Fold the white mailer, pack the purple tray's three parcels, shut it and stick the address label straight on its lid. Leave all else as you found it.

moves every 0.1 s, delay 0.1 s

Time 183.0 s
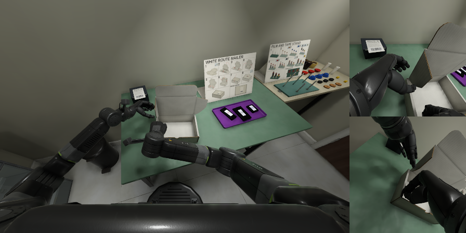C552 R477638330498598520499480598000t513542623i522549625m504553624r487551621l473553609e555616286 L469626359579560508510500401056t515489625i521418625m504417625r488417622l472415609e392607265 E500552

hold
hold
hold
R503499494i501502500 Li500501500m500501500r500501500l500501500
R506486491t501499499i501507502m500502500r500503500l500502500 Lt500496500i500505500m500505500r500505500l500505500
R518475493498500501500t501491501i501511502m500508501r500509500l498509501
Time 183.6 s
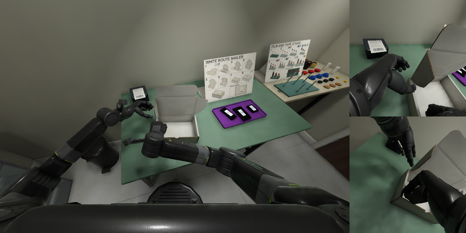C552 R477638330498598520499480598000t513542623i522550625m504553624r487551621l473553609e555616286 L467626359579560508510500401057t515489625i521418625m504417625r488417622l472415609e391606264 E500552

R534472498498500504500t501483501i501518502m500513501r501510500l500515500e529497503 L501498497500500501500i500505500m500505500r500505500l500505500
R548481503498500507500t500484501i501517500m500512501r500513500l501510500e547498498 L502496482500500505500t500496500i500505500m500505500r500505500l500505500
R555489507498500508500t500490500i499507498l501508499e557498492 L502494465501500510500t500496500i500505500m500505500r500505500l500505500
R558494508497501508500i499505498r500507500l500504500e561496486 L502492454502500514500t500496500i500505500m500505500r500505500l500505500
R558494508497501508500t501500500r500503500 L502491451502500515500t500495500i500505500m500505500r500505500l500505500
